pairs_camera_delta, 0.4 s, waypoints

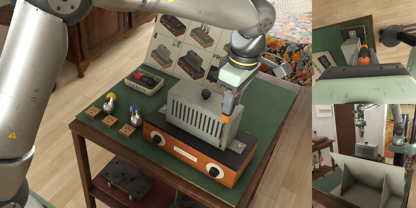R 178 0 762, -4 74 67, -64 50 -59, 31. Camera 794, 3 -74 -67

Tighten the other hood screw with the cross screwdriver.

position x=+63 y=-20 z=+24 rotation rx=+1.0 ry=-18.6 rz=-17.4 grip=-10
